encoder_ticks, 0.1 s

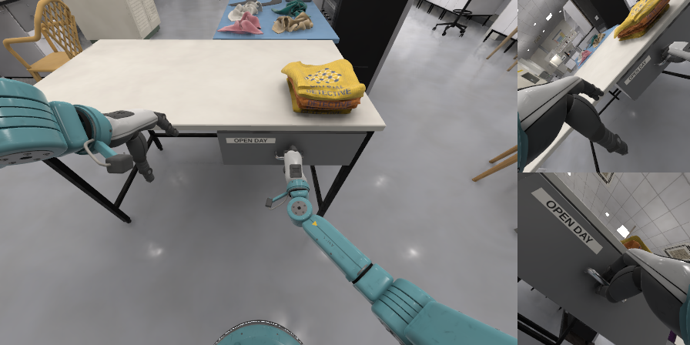R joints 35 9 -40 78 -89 -38 105, 687 -100 684, 86 -1 -50, 50 0 86, 0, tips 13 41 123, 21 46 124, 5 46 121. L joints 92 64 -65 140 51 -80 63, 515 207 874, 17 -3 -99, -97 18 -17, 96, tips 15 12 123, 21 -105 124, 4 -106 125. Torso joints 127. Base. Head 0 52. Camera 230 0 1169, 62 0 -79, 0 -100 0
2446,2152,1590,2937,1035,1612,3247,0,13,41,123,21,46,124,5,46,121,3090,2778,1310,3639,2633,1134,2766,96,15,12,123,21,-105,124,4,-106,125,127,0,0,2048,2048,2639

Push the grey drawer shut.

2465,2144,1595,2920,1041,1620,3245,0,19,71,108,19,29,114,5,43,120,3089,2778,1309,3638,2632,1135,2765,96,15,12,123,21,-106,124,4,-106,125,127,0,0,2048,2047,2639
